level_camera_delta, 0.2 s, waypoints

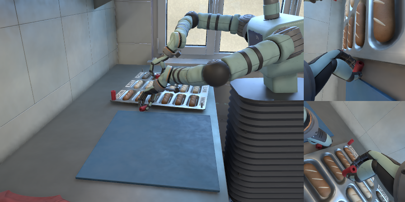R 25 390 1261, 0 100 0, -100 0 4, 18, tips 13 23 105, 17 55 105, 3 52 105. L -39 496 1111, -35 88 -32, 68 0 -73, 18, tips 13 -24 104, 18 -55 105, 3 -55 105. Base. Camera 1270, 0 39 92, 100 1 0

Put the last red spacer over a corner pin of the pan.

R500500500501500500485t500502500i500499499m500498499 L500482500508499491485t501495499i500504499m500503499
